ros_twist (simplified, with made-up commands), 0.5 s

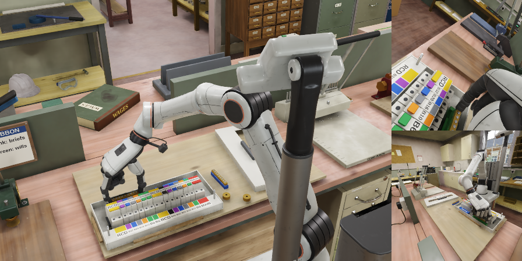R 574 325 73, -1 1 -100, 0 100 1, 62, tips 22 7 176, 21 117 178, 9 63 93, -14 59 83, -31 58 75. Base. Camera -524 566 1009, 77 -36 -53, -44 -90 -3

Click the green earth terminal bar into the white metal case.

twist: {linear: {x: 0.000, y: 0.001, z: 0.004}, angular: {x: 0.00, y: 0.00, z: 0.00}}
gripper: {position: 0.060}
thumb: {thumb_x: 0.002, thumb_y: -0.014, thumb_z: 0.000}
index: {index_x: -0.001, index_y: 0.013, index_z: 0.000}
middle: {middle_x: 0.000, middle_y: 0.000, middle_z: 0.003}
ring: {ring_x: 0.000, ring_y: 0.000, ring_z: 0.000}
little: {little_x: -0.001, little_y: 0.000, little_z: 0.002}
cmd_vel: {linear: {x: 0.000, y: 0.000}, angular: {z: 0.000}}
